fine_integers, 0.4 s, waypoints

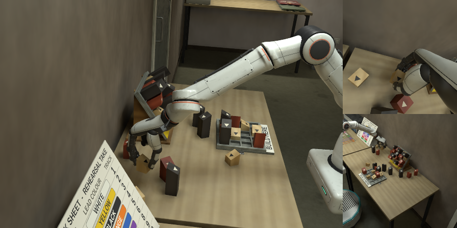R 800 45 81, 1 0 -100, 88 -48 1, 33, tips 21 37 177, 34 90 179, 9 92 178, -15 60 80, -31 60 72. Base. Camera 698 1164 814, 1 -90 -44, -100 -4 6
80010,4504,8095,26962,16071,111,3348,2069,3655,17655,3414,9043,17883,869,9223,17775,-1455,6004,7973,-3131,5972,7244,0,0,0

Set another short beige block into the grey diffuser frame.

74952,-8072,17361,26273,17277,-4,1848,2511,7494,16356,3064,6839,17163,810,7628,17095,-1492,6053,7960,-3072,5965,7224,-18,-18,1
